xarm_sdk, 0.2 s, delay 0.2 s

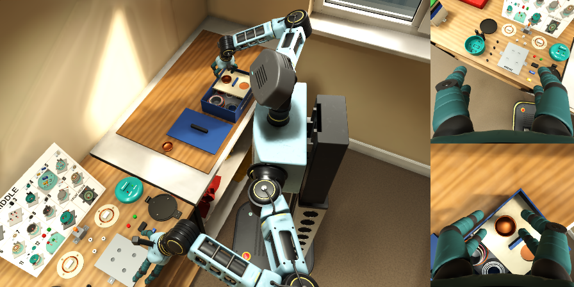R 314 -559 131, 16 -30 -94, -87 -49 0, 60, tips 18 -38 131, 19 38 131, -19 37 131, -19 -37 131. L 402 416 312, 61 5 -79, 9 -100 0, 112, tips 19 66 131, 19 -66 131, -19 -66 131, -19 66 131. Base. Camera 82 680 1316, 14 -56 -82, -99 -15 -7
right.set_servo_cartesian([313.7, -558.6, 131.5, 179.8, -20.1, -60.8])
right.set_gripper_position(453)
right.move_thumb(18.3, -37.7, 131.0)
right.move_index(18.6, 38.0, 131.2)
right.move_middle(-18.6, 37.0, 131.3)
right.move_ring(-18.6, -36.6, 131.4)
left.set_servo_cartesian([402.4, 416.2, 312.4, 179.9, -37.9, 5.2])
left.set_gripper_position(850)
left.move_thumb(18.6, 66.1, 131.0)
left.move_index(18.6, -66.1, 131.0)
left.move_middle(-18.6, -66.1, 131.0)
left.move_ring(-18.6, 66.1, 131.0)
base.move(0.0, 0.0, 0.0)

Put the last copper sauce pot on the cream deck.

right.set_servo_cartesian([362.0, -474.7, 146.5, 179.7, -20.1, -64.2])
right.set_gripper_position(450)
right.move_thumb(18.3, -37.4, 131.0)
right.move_index(18.6, 38.8, 131.1)
right.move_middle(-18.6, 37.5, 131.3)
right.move_ring(-18.6, -37.4, 131.4)
left.set_servo_cartesian([402.5, 416.6, 312.2, 179.8, -37.9, 5.2])
base.move(-0.1, -0.1, 0.0)
